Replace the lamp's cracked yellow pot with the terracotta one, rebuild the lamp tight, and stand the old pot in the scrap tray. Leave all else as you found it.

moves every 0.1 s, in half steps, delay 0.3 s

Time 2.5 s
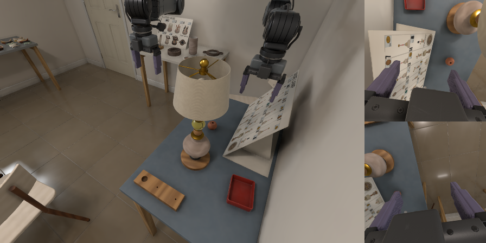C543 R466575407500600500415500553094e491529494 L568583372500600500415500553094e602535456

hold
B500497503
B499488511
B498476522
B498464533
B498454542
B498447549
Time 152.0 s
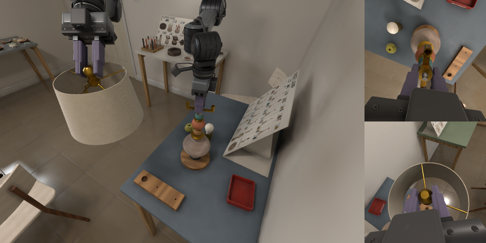C543 R448544334504569428400499494026e423529458 L517594367500600500451500413026e533534454

L499500499500610500500
L499500499500610500500
L499500499500610500500
L499500499500610500500
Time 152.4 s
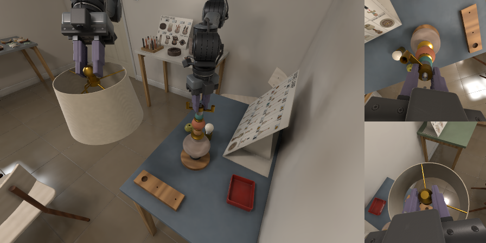C543 R448544334504569428400499494026e423529458 L517594367500600500400500490026e536535455

L499500499500610500500
L499500499500610500500
L499500499500610500500
L499502499501610501500
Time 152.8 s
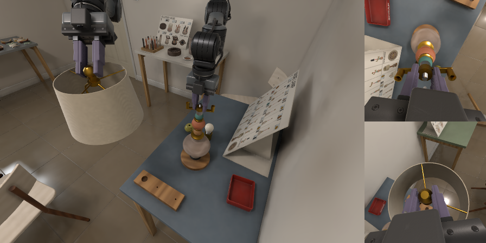C543 R448544334504569428400499494026e423529458 L517594367500600500427500568026e538534454

L499502499501610501500
L499500499500610500500
L499500499500610500500
L499500499500598500500
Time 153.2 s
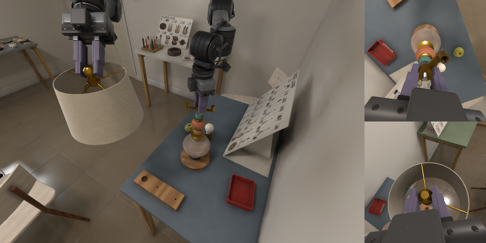C543 R448544334504569428400499494026e423529458 L517594367500600500492500600026e541530449

L500500500500578500500
L500502500500568500500
L500502500500564500500
L500502500500562500500
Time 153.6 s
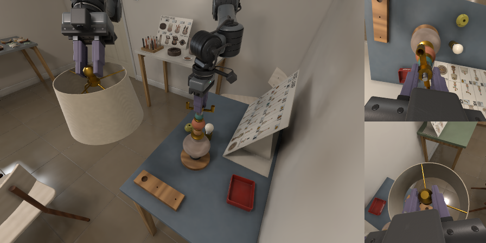C543 R448544334504569428400499494026e423529458 L517594367500600500564500577026e544524444

L500502500500562500500
L500502500500562500500
L500502500500562500500
L500502500500562500500
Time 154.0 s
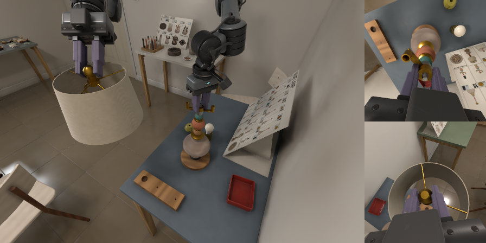C543 R448544334504569428400499494026e423529458 L517594367500600500593500537026e545519440

L500502500500564500500
L500502500500564500500e499490493
L500502500500562500500
L501502501500544500500
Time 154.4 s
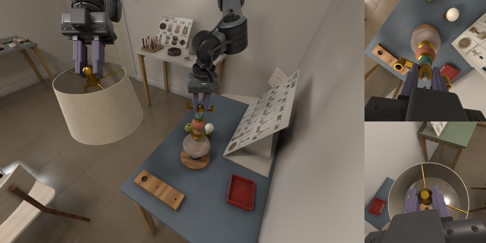C543 R448544334503569428400499494026e423529458 L517594367500600500600500491026e546515438

L501502501500520500500
hold
hold
L501502501500500500511
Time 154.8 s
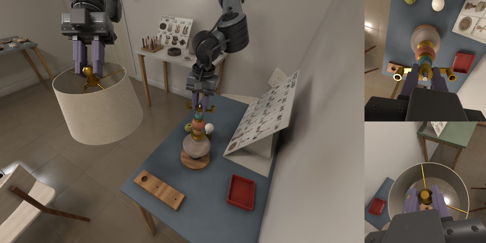C543 R448544334503569428400499494026e423530458 L517594367500600500590500456026e546514437

hold
hold
hold
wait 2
L499502501500492500500
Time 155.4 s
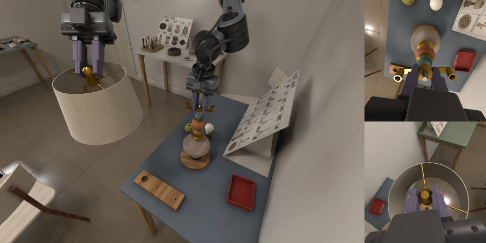C543 R448544334504569428400499494026e423530458 L517594367500600500589500454030e546514437

L499502501500466500500
L499502499500438500500
L499502499500416500500
L499502501500400500500e497528517
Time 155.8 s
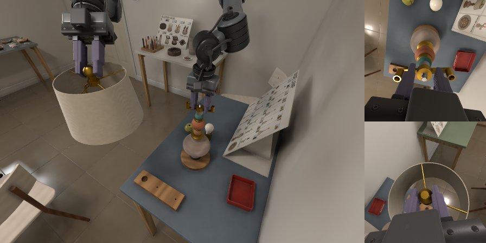C543 R448544334504569428400499494026e423530458 L517594367500600500591500459037e546514437

L499502501500394500500
L500502500500398500500
L500502500500414500500
L500502503500438500500
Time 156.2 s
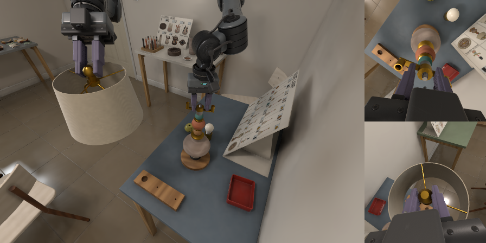C543 R448544334504569428400499494026e423530458 L517594367500600500597500525037e545519440

L499502501500468500500
hold
hold
L501498499
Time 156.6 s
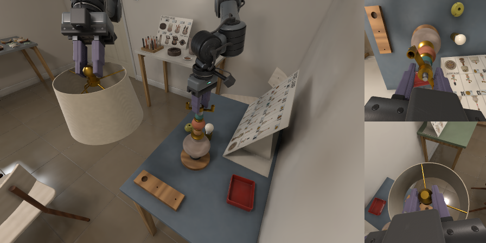C543 R448544334504569428400499494026e423530458 L517594367500600500568500573037e544523443

L500500500500502500475
L500500500
L500498500500500500500
hold
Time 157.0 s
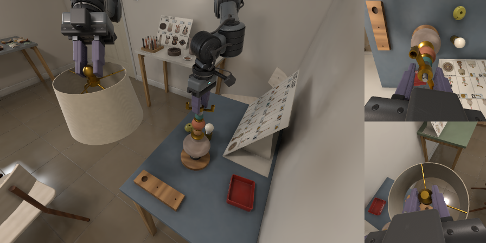C543 R448544334504569428400499494026e423530458 L517594367500600500567500574037e544523443

hold
L500500500
hold
L500500500500510500500e499500499
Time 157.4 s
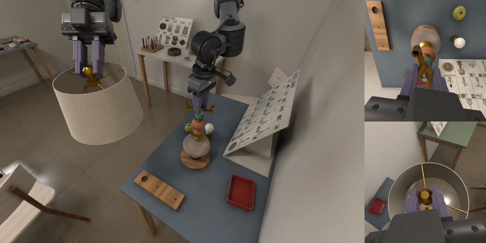C543 R448544334504569428400499494026e423530458 L517594367500600500567500574027e544523443

L500500500500524500500e500496497
L500500500500542500500
L500500500500558500500
L500500500500564500500
L500500500500566500500
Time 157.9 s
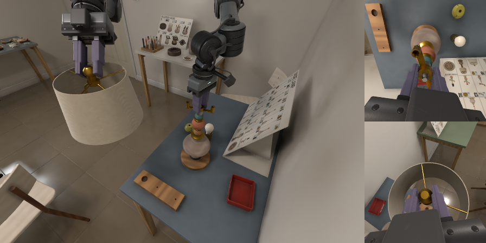C543 R448544334504569428400499494026e423529458 L517594367500600500575500566027e545522442

L500500500500566500500
L500500500500566500500
L500500500500566500500
L500500500500566500500
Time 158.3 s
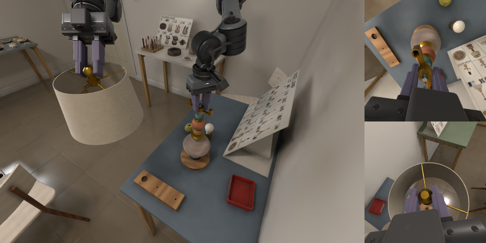C543 R448544334504569428400499494026e423530458 L517594367500600500597500526027e546518439

L500500500500568500500e499488493
L500500500500564500500
L500500500500544500500
hold
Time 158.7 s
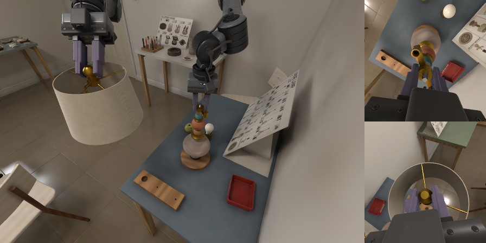C543 R448544334504569428400499494026e423530458 L517594367500600500598500479027e546515438

hold
L500500500500504500525
hold
hold
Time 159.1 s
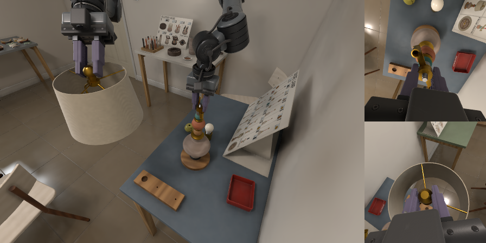C543 R448544334504569428400499494026e423530458 L517594367500600500590500456027e546514437

hold
hold
L499500499500502500500
L500498497
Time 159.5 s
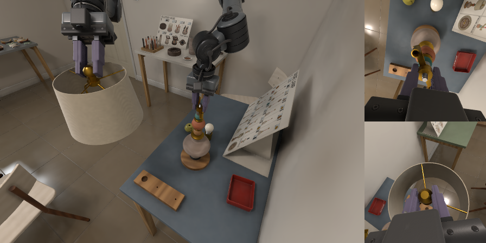C543 R448544334504569428400499494026e423530458 L517594367500600500590500456035e546514437

L500476500500500500500
L500452500500496500500
L500452503500492500500
L498468510500488500500
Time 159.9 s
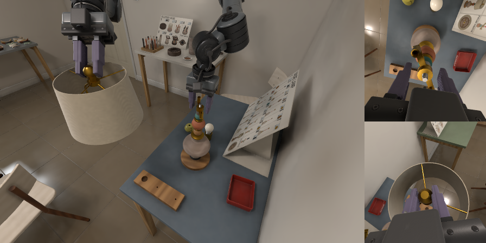C543 R448544334504569428400499494026e423530458 L517593367500600500589500455052e546513437

L489476511499486501500e488532517
L496480513499484501500e470558535
L504504533499470501500e454588562
L513532554499454501500e448604587
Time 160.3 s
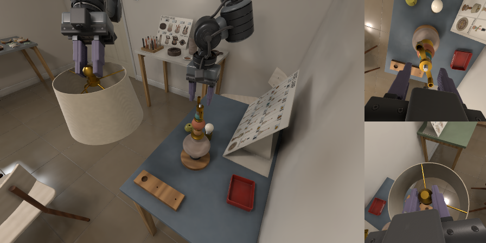C543 R448544334504569428400499494026e423530458 L517584368500600499592500461052e545515438

L517560567499436501500e469608603
L520576564499420501500e504598605
L522578551499410501500e531576590
L523572539497406503500e543552570
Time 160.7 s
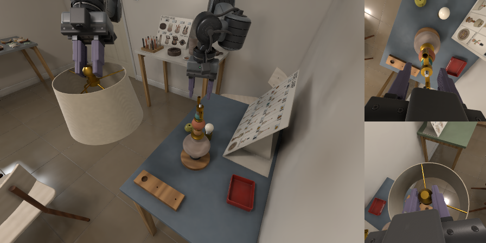C543 R448544334504569428400499494026e423529458 L518589378498600497600502495052e537535455

L524564527497404503500e542536554
L535564522500400500500e539528543
L535558516500400500500
L529552513500402500500
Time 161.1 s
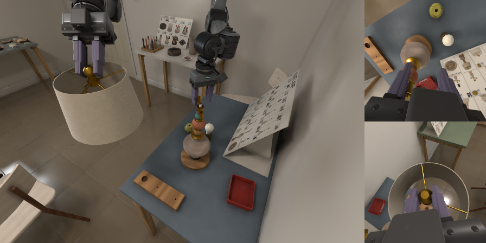C543 R448543334503569428400499494026e423529458 L521603386498600495584504553052e544548471

L524554516501402501500
L536576523507396502500
L545598540511396503500
L501504510500504500500
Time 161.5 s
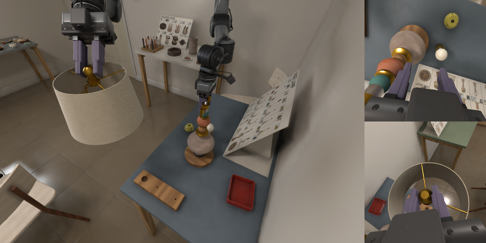C543 R448543334503569427400499494026e423529458 L525610388502600492527507596052e548552478

hold
L500506497504500504500
hold
hold
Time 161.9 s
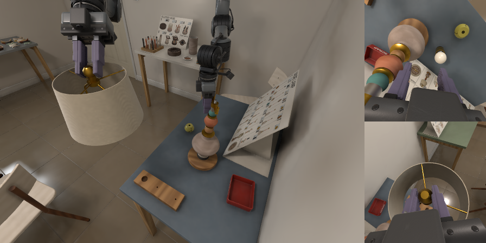C543 R448544334503569428400499494026e423530458 L526610388504599487504513599052e550553479

hold
L496496493
hold
L497494506
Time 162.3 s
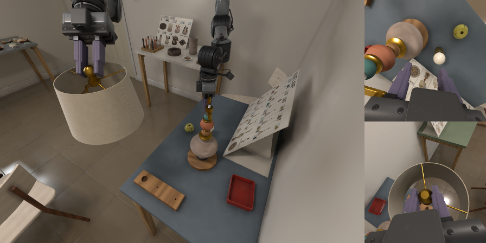C543 R449544334504569428400499494026e424530458 L527611389503599489503511599052e549553480

L498494521503500500500
L500496531503492500500
L502504537503478500500
L508526534506450500500
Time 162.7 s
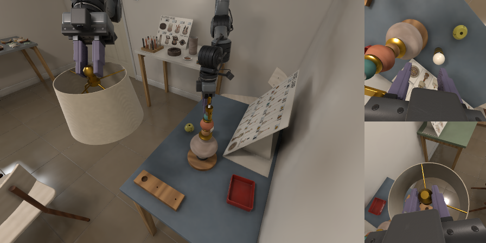C543 R448544334504569428400499494026e423530458 L527611390502599489502511599052e549553482

L515548530507422502500
L522566523508406503500
L524578516507400504500
L521580505503400506500
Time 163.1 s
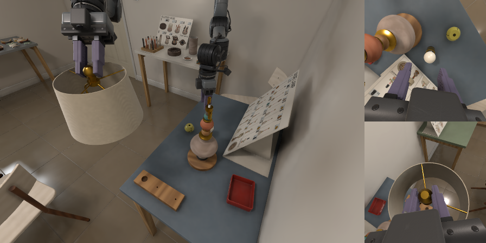C543 R448544334504569428400499494026e423530458 L528614397504600493474507596052e549555487

L521578496500400506500
L519566490499414504500
L513548487499434504500
L507528493500460503500
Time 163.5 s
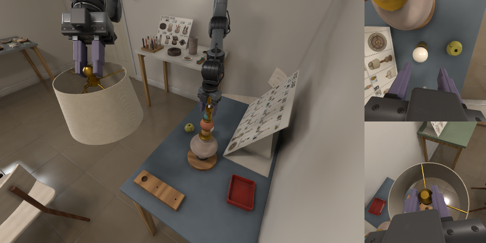C543 R448544334503569428400499494026e423530458 L533631400502600501414502551052e546555486

hold
hold
hold
hold
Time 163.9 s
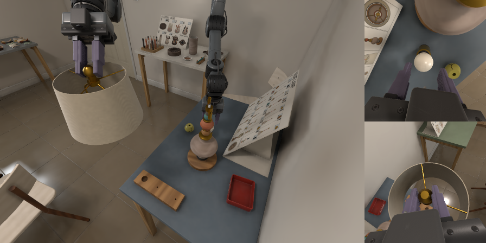C543 R448544334504569428400499494026e423530458 L535641398499600501401499511052e543553482

hold
L499500499
hold
hold
L499500499
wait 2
L503516500499498499512
L506534503
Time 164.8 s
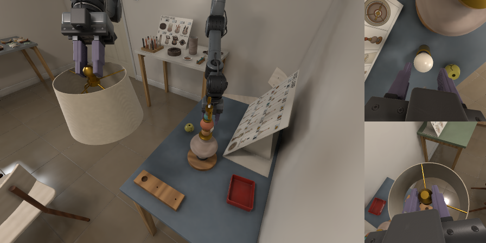C543 R448544334504569428400499494026e423530458 L535641398499600501401499512052e543553482

L504542504
L503544503497500500500
L503540500
L501534501500500500500
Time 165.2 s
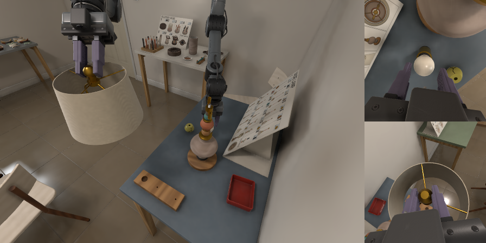C543 R448544334503569428400499494026e423530458 L536647399500600501401500511060e543552480

L501518499
hold
L500500500
hold
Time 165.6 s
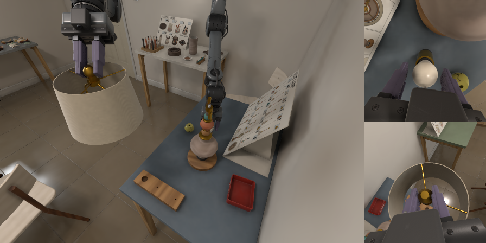C543 R448544334503569428400499494026e423530458 L536654399500600500401500511064e543550475

L499500499500500500474
hold
hold
hold
hold
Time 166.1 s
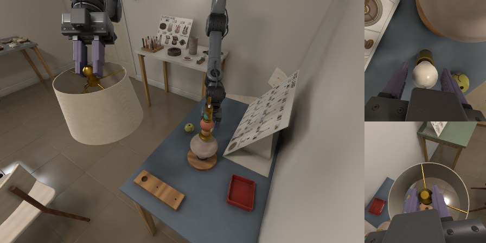C543 R448544334504569428400499494026e423530458 L536654399500600500401500511064e542550475

L500500500
hold
L500500500500500500493
hold
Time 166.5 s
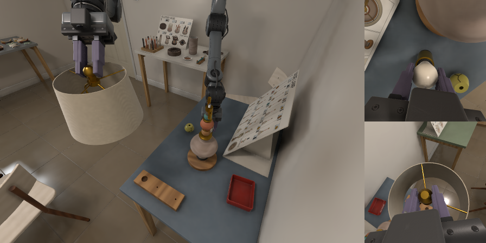C543 R448544334504569428400499494026e423530458 L536654399500600500401500511043e542550475

hold
R500494500e500494500 L500496500e499492499
R500482500e500482500 L500484500e499480499
R499466499e500468500 L500466497e497466500
R499454499e500458500 L500452497e500462506
R500446500e500456497 L500444500e501464513
R500452500e501458499 L500454500e500462506
R500460500e500460500 L500462500e500460500
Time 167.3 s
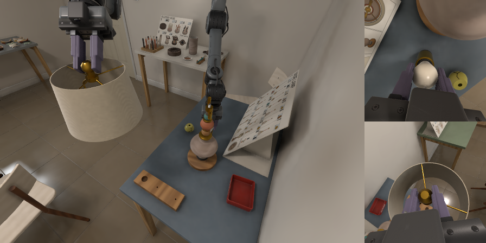C543 R448538334504569428400499494026e423523458 L536649399500600500401500511043e542544476

R500462500e500460500 L499462499e500460500
R500460500e500460500 L500460500e500460500
R500466500e500462503 L500468500e500456494
R500482500e500474503 L501482499e500466489
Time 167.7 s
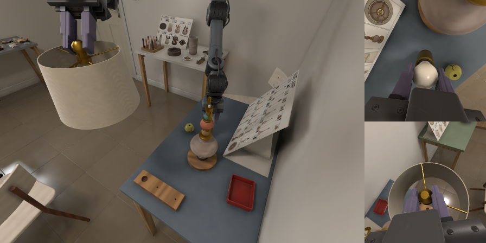C543 R448527334503569428400499494026e423514458 L536637399500600500401500511043e542536476

Re499490501
L500500500
R500498500
hold
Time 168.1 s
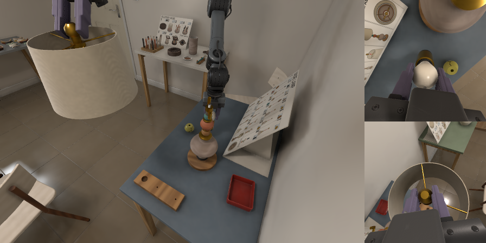C543 R448523334504569428400499494026e423508458 L536633399500600500401500511043e542529475

hold
hold
L507480496500474500500
L516460490500448500500
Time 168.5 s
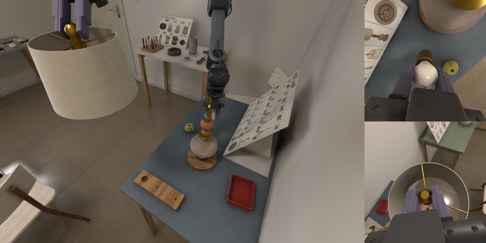C543 R448523334504569428400499494026e423509458 L536633399500600500401500511043e542529475

L523440483500426500500
L526426478500412500500
L525416468500408500500
L520410464500410500500
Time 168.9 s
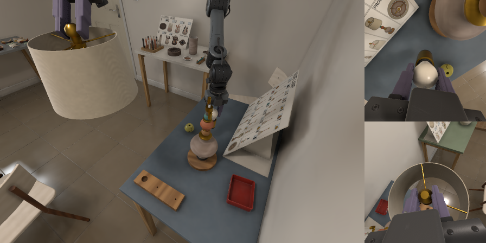C543 R448523334504569428400499494026e423509458 L539625397500600500403500476043e540530478

L515406458500414500500
L509408458501418499500
L506408455500418497500
L502408453499418499500
